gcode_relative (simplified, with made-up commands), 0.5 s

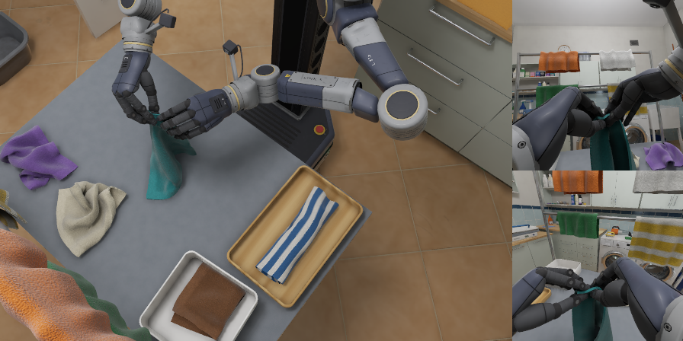R 539 36 262, 21 61 -76, 96 0 26, 0, tips 15 40 125, 21 52 126, 4 51 125, -12 48 122, -28 49 109. L 525 63 265, 68 -60 -42, -63 -19 -75, 0, tips 15 -38 125, 21 -52 126, 4 -51 126, -12 -47 121, -28 -49 110. Base. Camera 766 494 1099, -30 -23 -93, -61 79 0

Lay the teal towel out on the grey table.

T1 G91 G1 X0.2 Y-4.9 Z3.8 A0.0 B0.0 C0.0 S44.3
T1 M100 (thumb) -2.8 -49.0 10.5
T1 M100 (index) 0.7 35.5 5.0
T1 M100 (middle) -0.5 27.0 2.6
T1 M100 (ring) 0.4 22.1 -0.8
T1 M100 (little) 0.5 23.3 -0.2
T2 M100 (thumb) 1.3 -9.4 -6.4
T2 M100 (index) -0.6 5.3 -3.1
T2 M100 (middle) 0.2 2.3 -1.0
